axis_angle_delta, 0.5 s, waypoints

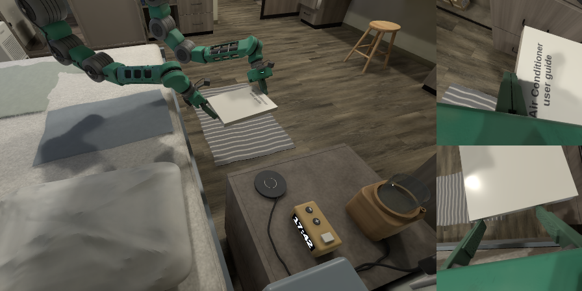R 504 178 112, 10 57 -81, 98 -19 0, 104. L 574 465 101, 67 -11 -73, -18 -98 -1, 0. Base. Camera 1144 -222 681, -56 39 -73, 58 82 -1

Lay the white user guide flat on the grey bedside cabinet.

right position: 2.4 9.1 0.8; rotation: 0.85 -0.32 0.41 2.6
left position: 1.7 7.2 -0.1; rotation: -0.89 -0.02 0.45 0.7
base: 0.0 0.0 0.0
